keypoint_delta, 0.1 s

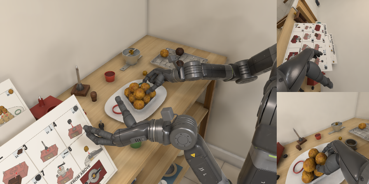R 27 699 955, -73 65 -22, -29 0 96, 30, tips 15 16 124, 15 75 125, 6 45 62, -10 42 56, -22 42 51. L -100 502 558, -70 -14 70, 69 -37 62, 96, tips 15 12 123, 21 -106 124, 4 -106 125, -13 -107 122, -28 -104 102. Base. Camera 772, -1 61 80, 100 1 0

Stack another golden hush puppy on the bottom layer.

R500497500503499489496499511t500490500i500512500m500498505r500499504l500499503 L500500500 B500500500
